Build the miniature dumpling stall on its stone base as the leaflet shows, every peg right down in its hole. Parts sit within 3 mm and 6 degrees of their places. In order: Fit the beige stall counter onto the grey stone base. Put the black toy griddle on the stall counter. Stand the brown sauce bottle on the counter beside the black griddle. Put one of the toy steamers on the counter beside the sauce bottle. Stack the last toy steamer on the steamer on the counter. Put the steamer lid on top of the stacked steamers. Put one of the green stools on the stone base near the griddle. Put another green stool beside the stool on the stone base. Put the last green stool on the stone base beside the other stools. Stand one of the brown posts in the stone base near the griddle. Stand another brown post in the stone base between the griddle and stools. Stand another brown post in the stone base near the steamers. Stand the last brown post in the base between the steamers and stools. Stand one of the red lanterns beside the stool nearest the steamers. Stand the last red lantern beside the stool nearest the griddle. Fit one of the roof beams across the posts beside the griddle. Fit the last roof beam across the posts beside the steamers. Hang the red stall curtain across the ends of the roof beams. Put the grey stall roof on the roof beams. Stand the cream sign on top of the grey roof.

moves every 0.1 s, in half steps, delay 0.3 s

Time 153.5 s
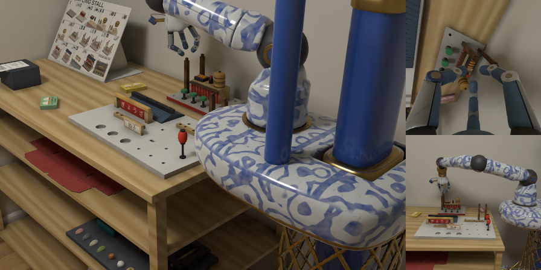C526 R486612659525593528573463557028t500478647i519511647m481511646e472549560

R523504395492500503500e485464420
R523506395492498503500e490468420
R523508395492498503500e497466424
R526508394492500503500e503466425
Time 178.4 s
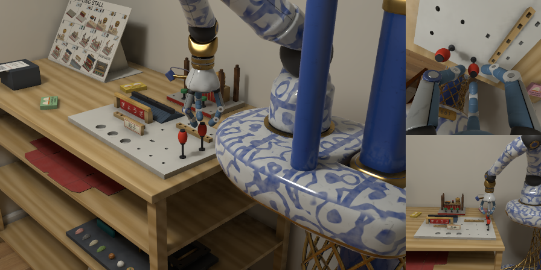C526 R498636560500600501575500566035t500474647i522513647m478513647e489520500

R502502501
hold
R500500500
Rt500508500i493496500m507496500
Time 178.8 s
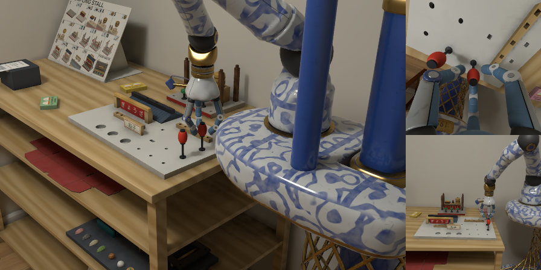C526 R498641561500600501575500566035t500474647i522513647m478513647e486522502

hold
hold
hold
Rt500503500i496498499m504498499
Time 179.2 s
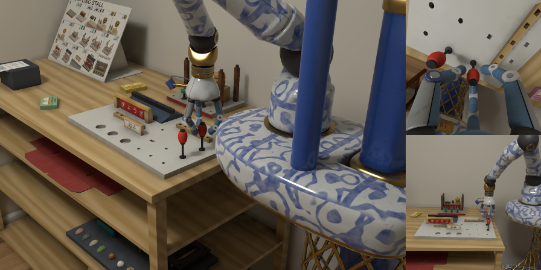C526 R499641561500600501575500566028t500478647i519511647m481511647e486522502

Rt500504499i495498497m505496498
Rt500505499i493497497m507495498
Rt500506498i493497496m508495497
Rt500506497i492496496m509495496
Rt500507496m510494494
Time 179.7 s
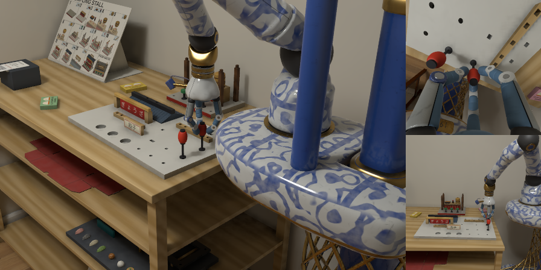C526 R499641561500600501575500566021t500482647i516509647m483509647e486522502

hold
hold
hold
R500490500
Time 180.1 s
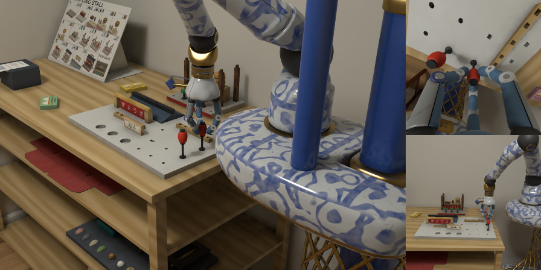C526 R499641561500600501575500566020t500483647i516509647m484509647e486522502

R500480500
R500466500e516484482
R502454505e522478480
R503442524e522476493
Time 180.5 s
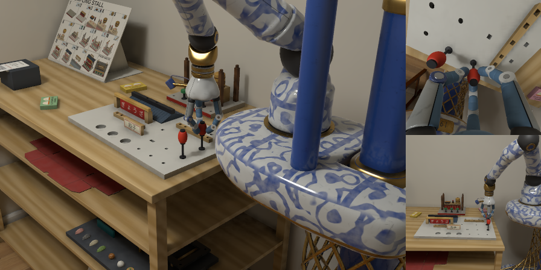C526 R498640561500600501575500566020t500483646i516509647m484509647e487522502

R505436550e514482512
R508450574e498496542
R511472591e483510570
R512492601e478520585
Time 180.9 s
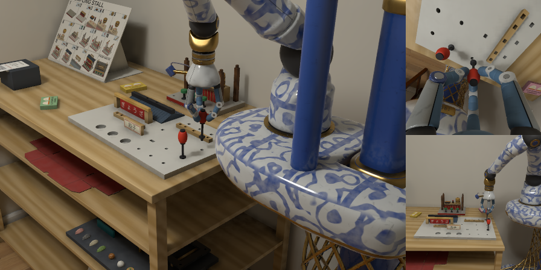C526 R499629564499600501575500566020t500483646i516509647m484509647e492516500

R513504604e479528593
R512510601e484532591
R512514601e488536588
R512518601503500499500
